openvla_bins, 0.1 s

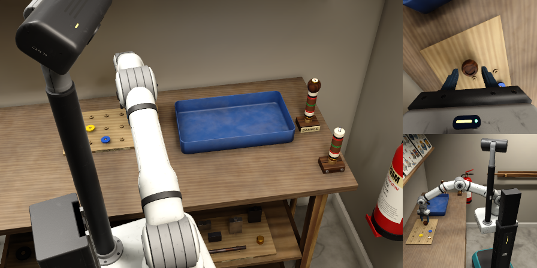R -242 -66 1671, 2 74 68, -15 67 -73, 55. Base. Camera 1138, -2 -74 -68

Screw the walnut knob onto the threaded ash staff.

128 132 131 128 128 128 127 128 128 128
